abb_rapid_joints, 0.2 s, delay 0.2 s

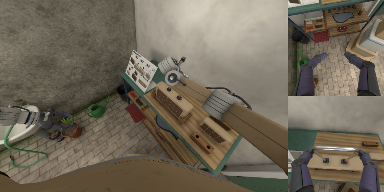R joints 60 2 -65 59 30 -99 155, 597 -224 1161, 48 -56 -67, -76 -65 0, 112, tips 0 -65 147, 0 63 147. L joints -6 83 -21 93 -44 21 124, 313 453 1035, 29 -50 -82, -87 -50 0, 45, tips 0 31 146, 0 -31 146. Torso joints 726. Base. Head 2 52. Camera 91 6 1588, 61 2 -79, 3 -100 0
T_ROB_R: MoveAbsJ [59.6,1.6,-65.3,58.6,30.1,-98.8,154.6], vmax, fine, tool0;
T_ROB_R: g_MoveTo 111.6;
T_ROB_R: Set_thumb [0.0,-65.3,147.0];
T_ROB_R: Set_index [0.0,62.9,147.4];
T_ROB_L: MoveAbsJ [-6.3,82.8,-21.2,92.8,-43.6,21.2,123.6], vmax, fine, tool0;
T_ROB_L: g_MoveTo 45.1;
T_ROB_L: Set_thumb [0.0,30.9,145.6];
T_ROB_L: Set_index [0.0,-30.8,146.4];
Set_torso [725.7];
Set_base [0.0,0.0,0.0];
Set_head [1.9,52.0];

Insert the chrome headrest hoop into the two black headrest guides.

T_ROB_R: MoveAbsJ [58.0,0.1,-65.8,55.0,34.0,-95.6,152.2], vmax, fine, tool0;
T_ROB_R: g_MoveTo 96.8;
T_ROB_R: Set_thumb [0.0,-30.8,148.4];
T_ROB_R: Set_index [0.0,11.5,143.9];
T_ROB_L: MoveAbsJ [-6.5,83.1,-21.1,93.0,-43.4,21.3,123.9], vmax, fine, tool0;
T_ROB_L: g_MoveTo 45.8;
T_ROB_L: Set_thumb [0.0,31.4,145.5];
T_ROB_L: Set_index [0.0,-31.3,146.4];
Set_torso [724.4];
Set_head [1.8,51.9];
